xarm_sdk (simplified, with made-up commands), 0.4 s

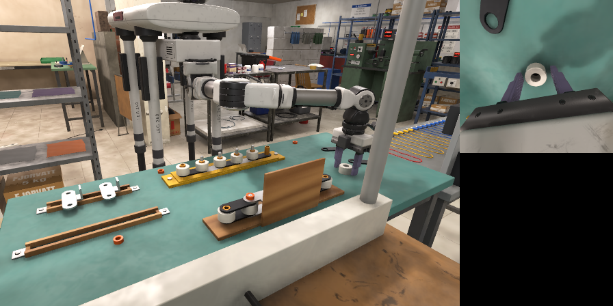R 803 206 18, -1 0 -100, 100 -9 -1, 55. Base. Camera 1245 -577 399, -75 54 -38, 58 81 2
arm.set_servo_cartesian([803.1, 206.1, 18.1, -179.6, 0.0, 84.8])
arm.set_gripper_position(428)
base.move(0.0, 0.0, 0.0)

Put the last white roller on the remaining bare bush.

arm.set_servo_cartesian([803.2, 206.0, 18.2, -179.8, 0.0, 84.7])
arm.set_gripper_position(2)
base.move(0.0, 0.1, 0.0)
